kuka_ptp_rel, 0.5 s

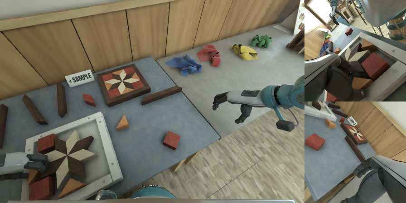R joints 56 83 -62 128 79 -46 -1, 401 -279 102, 0 0 -100, 71 71 0, 71, tips 15 3 124, 21 90 126, 4 90 126. L joints -36 35 48 131 89 -91 -64, 218 376 51, -1 0 -100, -43 90 0, 31, tips 15 -23 125, 21 -68 125, 4 -69 125. Torso joints 310. Base. Camera 142 0 518, 61 0 -80, 0 -100 0

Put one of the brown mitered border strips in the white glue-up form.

L: PTP_REL {A1 -0.14, A2 1.05, A3 3.80, A4 2.02, A5 3.18, A6 -1.81, A7 2.58}
L: GRIP(32.4)
L: SET_index({index_x 0.1, index_y -0.9, index_z 0.1})
